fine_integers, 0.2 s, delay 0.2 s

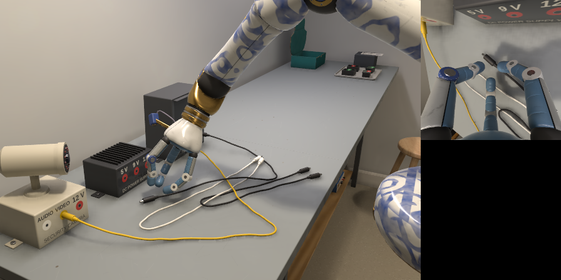R 661 112 41, 27 49 -83, -40 -73 -56, 25, tips 0 -20 147, 18 10 147, -18 11 147. Base. Camera 187 771 455, 44 -82 -36, -88 -47 1
66146,11214,4073,-24809,6373,-1926,2543,0,-2009,14699,1812,1041,14664,-1836,1053,14702,0,0,0

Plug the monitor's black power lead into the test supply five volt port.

66573,12012,1884,-24791,6480,-1957,871,0,-1023,14699,1166,604,14668,-1026,573,14705,20,1,-5
